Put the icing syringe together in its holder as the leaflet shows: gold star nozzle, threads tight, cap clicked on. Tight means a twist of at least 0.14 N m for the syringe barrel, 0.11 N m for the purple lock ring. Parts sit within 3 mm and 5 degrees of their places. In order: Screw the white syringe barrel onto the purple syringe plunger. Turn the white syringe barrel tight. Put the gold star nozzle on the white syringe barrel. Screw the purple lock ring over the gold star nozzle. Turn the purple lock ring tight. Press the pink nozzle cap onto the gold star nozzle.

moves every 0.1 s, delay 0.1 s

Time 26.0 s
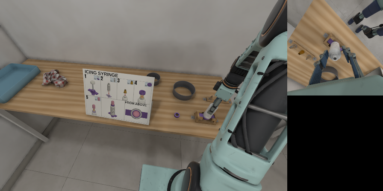C548 R600640354501600500443500418056e560511301

R500500500501447500479
R499500500501467500500
R500500499500489500500
hold
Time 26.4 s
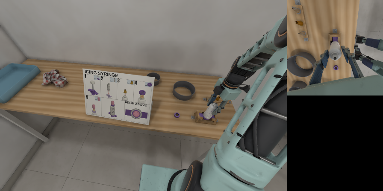C548 R600639354500600500511500401047e564511299

hold
hold
R500501500500504500500
R500501500500524500500
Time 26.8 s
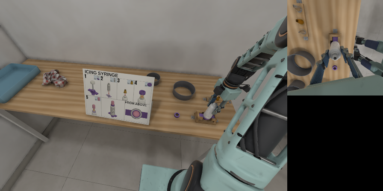C548 R600639354500600500512500401044e564511299

R500501500500544500500
R500502500499554500500
R500502500499556500500
R500502500500555500500
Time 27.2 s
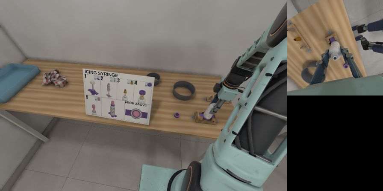C548 R600640354500600500458500409044e561511301

R500502499500555500500
R500502499499555500500
R499502499499556500500e485504512
R499502499499557500500
